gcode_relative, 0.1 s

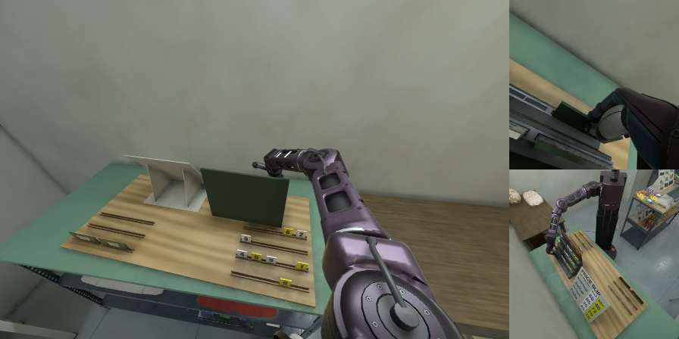R 540 -461 103, -18 26 -95, 50 -81 -32, 0, tips 12 32 105, 20 43 106, 5 46 105, -9 36 47, -18 35 43. Base. Camera 121 -55 682, 63 -46 -63, -59 -81 0

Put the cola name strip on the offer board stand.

G91 G1 X1.4 Y-2.5 Z-0.4 A0.3 B-0.5 C0.3 S0.4
